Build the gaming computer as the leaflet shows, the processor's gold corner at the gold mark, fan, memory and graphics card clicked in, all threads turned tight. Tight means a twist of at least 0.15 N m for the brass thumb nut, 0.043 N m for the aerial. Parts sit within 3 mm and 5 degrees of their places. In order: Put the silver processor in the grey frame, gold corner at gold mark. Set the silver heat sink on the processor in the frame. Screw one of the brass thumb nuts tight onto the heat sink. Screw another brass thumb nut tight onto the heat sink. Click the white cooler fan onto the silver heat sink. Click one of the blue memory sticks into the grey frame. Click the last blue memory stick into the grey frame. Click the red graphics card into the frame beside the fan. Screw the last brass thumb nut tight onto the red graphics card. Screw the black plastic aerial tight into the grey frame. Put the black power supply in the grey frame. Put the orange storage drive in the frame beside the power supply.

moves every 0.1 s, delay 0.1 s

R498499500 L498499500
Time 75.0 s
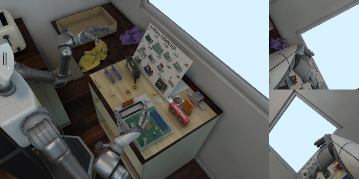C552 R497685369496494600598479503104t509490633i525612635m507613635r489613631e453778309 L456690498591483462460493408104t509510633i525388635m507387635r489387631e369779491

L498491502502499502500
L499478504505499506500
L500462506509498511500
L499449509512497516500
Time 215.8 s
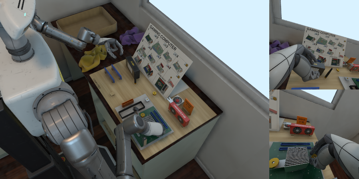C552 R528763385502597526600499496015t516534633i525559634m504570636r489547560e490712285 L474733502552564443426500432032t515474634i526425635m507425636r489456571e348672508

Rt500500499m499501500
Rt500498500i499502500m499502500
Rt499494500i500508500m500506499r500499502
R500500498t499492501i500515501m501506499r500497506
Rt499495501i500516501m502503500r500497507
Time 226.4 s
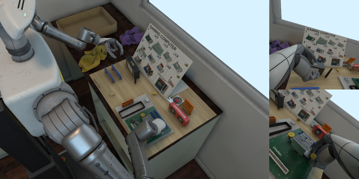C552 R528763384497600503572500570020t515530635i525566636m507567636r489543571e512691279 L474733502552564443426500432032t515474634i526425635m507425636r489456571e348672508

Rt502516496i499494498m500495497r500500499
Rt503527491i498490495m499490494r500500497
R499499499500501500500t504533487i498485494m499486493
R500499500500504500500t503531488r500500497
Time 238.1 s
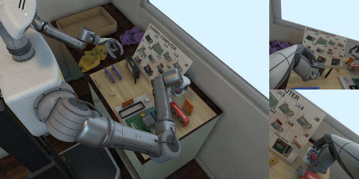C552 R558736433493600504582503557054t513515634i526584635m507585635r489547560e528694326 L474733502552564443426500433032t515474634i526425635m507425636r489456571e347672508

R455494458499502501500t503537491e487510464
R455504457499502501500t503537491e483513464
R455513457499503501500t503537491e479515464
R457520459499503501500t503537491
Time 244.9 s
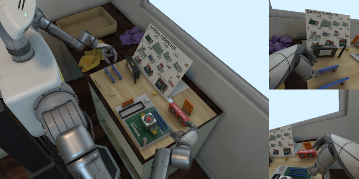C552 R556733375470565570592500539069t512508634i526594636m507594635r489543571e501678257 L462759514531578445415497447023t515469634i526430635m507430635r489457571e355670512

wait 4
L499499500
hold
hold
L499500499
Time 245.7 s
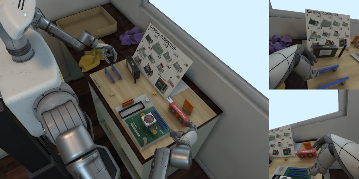C552 R556733375471564571592500538069t512508634i526594636m507594635r489543571e501678257 L462759514531578445415497447023t515469634i526430635m507430635r489457571e355670512

L501506495
L504512491
L506516488
L507518486
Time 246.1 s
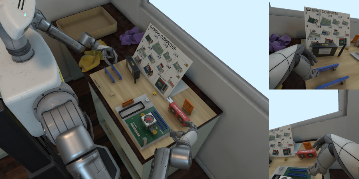C552 R556733375471564571592500538069t512508634i526594636m507594635r489543571e501678257 L463764511531578445415497447023t515469634i526430635m507430635r489457571e357674511

L505515488500500501500
L503510492
L502505495
hold
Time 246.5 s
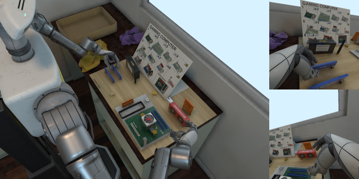C552 R556733375471564571592500538069t512508634i526594636m507594635r489543571e501678257 L465769508530578445415496447023t515469634i526430635m507430635r489457571e359679509

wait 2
L499499500t500497500i500502500m500504500
Lt501495500i500504500m500505500
Lm500505500
Lt501496500i500504500m500505500
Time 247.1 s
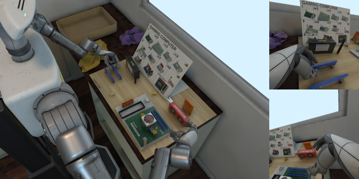C552 R556733375471564571592500538069t512508634i526594636m507594635r489543571e501678257 L465769508530578445415496447016t516466634i526432635m507434635r489457571e359679509

Lt501497500i500504500m500505500
Lt500497500i500504500m500505500
Lt500497500i500504500m500505500
Lt501497500i500504500m500501499
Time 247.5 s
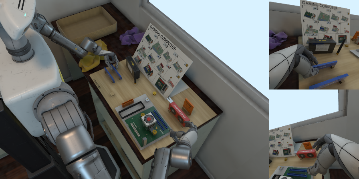C552 R556733375471564571592500538069t512508634i526594636m507594635r489543571e501678257 L465769508530578445415496447008t516462634i526437635m507440636r489457571e359679509

Lt500501500i500505500m500500499
Li500505500
Lt500499500i499500500m500501500
Lt501489498i499501499m499504499r500500499
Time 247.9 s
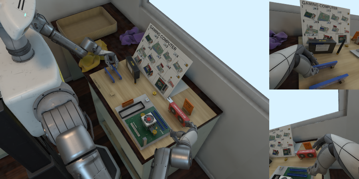C552 R556733375471564571592500538069t512508634i526594636m507594635r489543571e501678257 L465769508530578445415496447006t516463634i526442636m507439635r489457571e359679509

Lt502482495i499504498m499507497r500500497
Lt502481493i498508497m499509496
Lt501484493i498509496m500510495r500500497
Lt501483494i498511496m500511495r500500497
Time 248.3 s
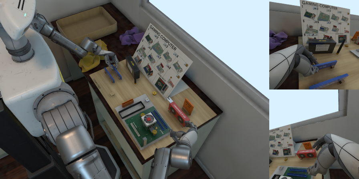C552 R556733375471564571592500538069t512508634i526594636m507594635r489543571e501678257 L465769508530578445415496447002t517458634i525440636m506440636r489457569e359679509

Lt501484494r500500497
Lt501483494r500500497
Lt501482494i498509497r500499497
L499492499t501482494r500499497
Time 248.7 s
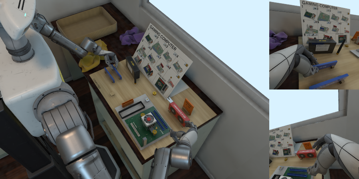C552 R556733375471564571592500538069t512508634i526594636m507594635r489543571e501678257 L465769508530578445415496447002t517459634i526441635m508441635r489457565e359679509

L499480499t501482493r500499497
L505472491t501482493
L516470475t501482493r500499498
L525472461500501499500t501482493
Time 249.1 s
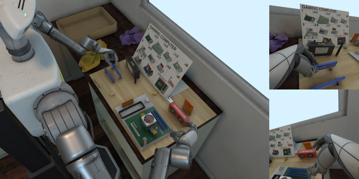C552 R556733375471564571592500538069t512508634i526594636m507594635r489543571e501678257 L467761505530578446415496447002t517459634i526441636m508441635r489455561e358673512

L530477453t501482493r500498499
L533482450t501482493
L534485449499501499500t501482493e529511503
L533487449t501482493e533513502
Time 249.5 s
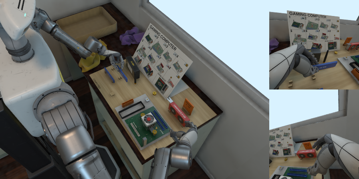C552 R556733375471564571592500538069t512508634i526594636m507594635r489543571e501678257 L480752485531578445415497448002t517459634i526441636m508441635r489453560e367676513

L533489449500501499500t501482493
L533492448t501482493
L534495448500501499500t501482493
L534498448t501482493e544526486
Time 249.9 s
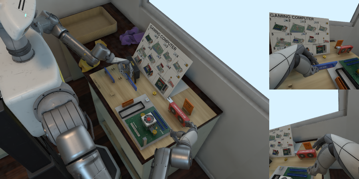C552 R556733375471564571592500538069t512508634i526594636m507594635r489543571e501678257 L495748464531577445414497449002t517459634i526441636m508441635r489453560e382686510

L533501449500501499500t501482493e545525483
L533504449t501483493
L533508449500501500500t501483493
L533509449t501482493e544527468
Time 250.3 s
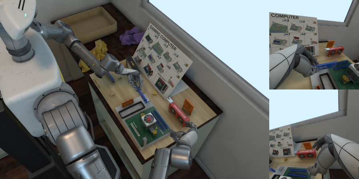C552 R556733375471564571592500538069t512508634i526594636m507594635r489543571e501678257 L510749442531577444414498450002t517459634i526441636m508441635r489453560e400697501

L532511449501501499500t501482494e543525465
L530511452t501482494e539522463
R498499500 L528512457t501482493e534520463
L522511466500500499500t501482493e526515469
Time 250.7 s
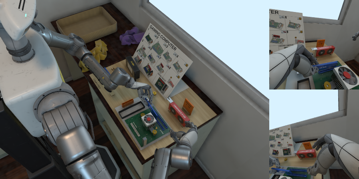C552 R556733374471564571592500538069t512508634i526594636m507594635r489543571e501678257 L524755421530577444413499451002t517459634i526441636m508441635r489453560e417707486

L513511479t501482493
L505509491t501483494
Lt501483494
Lt501483494
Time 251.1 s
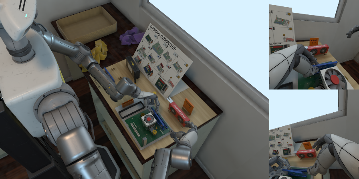C552 R556733374471564571592500538069t512508634i526594636m507594635r489543571e501679257 L529759412530577444413499451002t517459634i526441636m508441635r489453560e420710480

Lt501482493
L499499500t501482493
Lt501482493
Lt501483494
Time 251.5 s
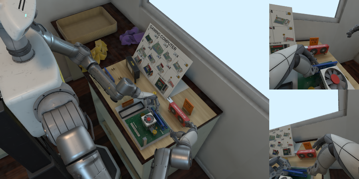C552 R556733374471564571592500538069t512508634i526594636m507594635r489543571e501678257 L529759412531577444413499451002t517459634i526441636m508441635r489453560e420710480

Lt501483494
Lt501483494
Lt501482494
Lt501482494
L498499501t501482493
Lt501483493
L499499501t501483493
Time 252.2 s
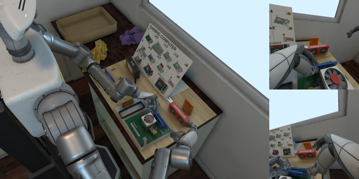C552 R556733374471564571592500538069t512508634i526594636m507594635r489543571e501678257 L529759413531577444413499451002t517459634i526441636m508441635r489453560e420710480

L499499501t501483494
Lt501483494
Lt501483494
L499500500500499497500t502482494
L498501500501498495500t502482494
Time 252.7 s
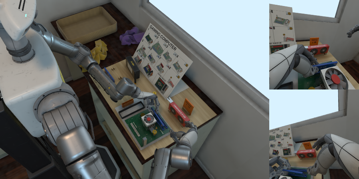C552 R556733374471564571592500538069t512508634i526594636m507594635r489543571e501678257 L529759413532577445413501451002t517459634i526442636m508441635r489453560e419711479

L497501499501497495500t502482494
L498501499502498495500t502482493
L498501500501499497500t502483493
L499500500500499499500t502483493
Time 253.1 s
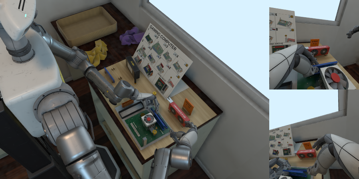C552 R556733374471564571592500538069t512508634i526594636m507594635r489543571e501678257 L529760413538576447415507448002t517459634i526442636m508441635r489453560e416715475

Lt502483494
Lt502483494
Lt502483494
Lt502482494
Lt502482494
Lt502483494
